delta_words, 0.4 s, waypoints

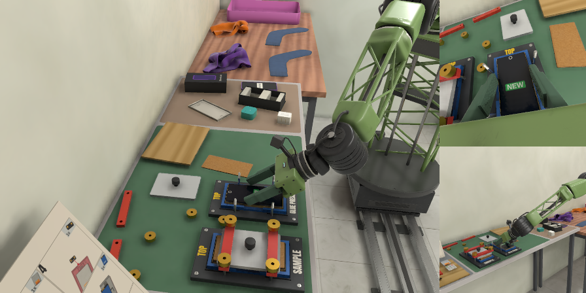R 74 612 697, -79 60 11, 14 0 99, 63. Base. Camera 1470, 0 57 82, 100 0 0

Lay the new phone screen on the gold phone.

R down 3 close 4
